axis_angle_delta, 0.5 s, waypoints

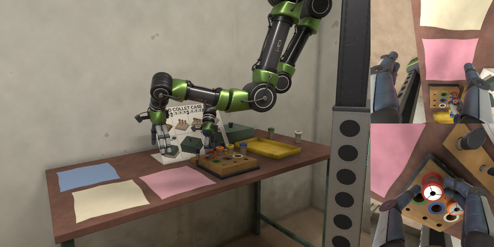R 448 159 75, 0 0 -100, 32 -95 0, 45, tips 0 -32 145, 12 30 146, -12 30 146. L 467 492 193, 0 0 -100, 85 -53 0, 126, tips 0 75 145, 12 -74 147, -12 -74 147. Base. Camera -179 1237 474, 56 -80 -20, -82 -57 -4

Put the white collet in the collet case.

right position: -0.4 -4.5 5.3; rotation: -0.03 0.10 -0.99 5.1; gripper: 4.7; thumb: 0.0 -0.1 0.0; index: 0.0 0.0 0.0; middle: 0.0 0.0 0.0
left position: 0.0 -0.1 0.0; rotation: -0.01 -0.16 -0.99 0.4
base: 0.0 0.0 0.0
